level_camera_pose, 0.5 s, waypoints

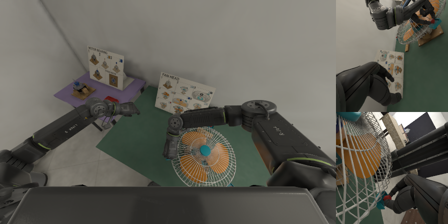R 2 601 155, -32 95 -4, 7 -2 -100, 2, tips 14 29 104, 13 49 105, 5 38 53, -9 36 47, -19 35 43. L -187 516 350, 2 94 34, -96 11 -24, 18, tips 12 -18 104, 13 -60 105, 5 -37 62, -8 -34 55, -18 -33 50. Base. Head 0 54. Camera 788, 0 81 58, 100 0 0
R500650289468595496507498400002t500500500i500500500m500500500r500500500l500500500 L453629338502594534404511476018t500500500i500500500m500500500r500500500l500500500 B500500500 E500500

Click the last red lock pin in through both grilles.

R500651288468595496507497400000t504529485i506471484m500500499l501499501 L453629338502594534404511476017m500500499 B500500501 E501500
